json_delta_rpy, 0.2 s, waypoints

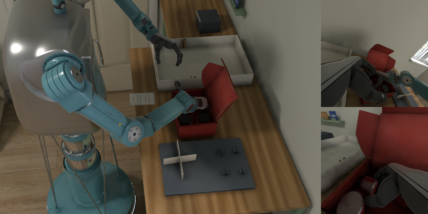R 512 49 825, -17 55 -81, 98 10 -14, 49, tips 14 16 124, 21 81 125, 4 79 125. L 415 143 1007, -8 -92 -38, -99 3 13, 66, tips 15 -6 125, 21 -87 125, 4 -87 125. Base. Camera 206 -1073 2049, 10 68 -73, 99 -13 1

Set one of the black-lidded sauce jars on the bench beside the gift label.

{"right": {"position": {"x": 1.3, "y": 3.2, "z": 0.0}, "grip": 0.48, "thumb": {"thumb_x": 1.0, "thumb_y": 2.3, "thumb_z": -0.1}, "index": {"index_x": 0.0, "index_y": -2.1, "index_z": -0.1}, "middle": {"middle_x": 0.0, "middle_y": 0.5, "middle_z": 0.0}}, "left": {"position": {"x": 0.2, "y": -0.1, "z": -0.2}, "thumb": {"thumb_x": 0.1, "thumb_y": 0.1, "thumb_z": 0.0}, "index": {"index_x": 0.0, "index_y": 0.6, "index_z": 0.0}, "middle": {"middle_x": 0.0, "middle_y": -0.2, "middle_z": 0.0}}, "base": {"forward": 0.0, "left": -0.1, "turn_left": 0.0}}
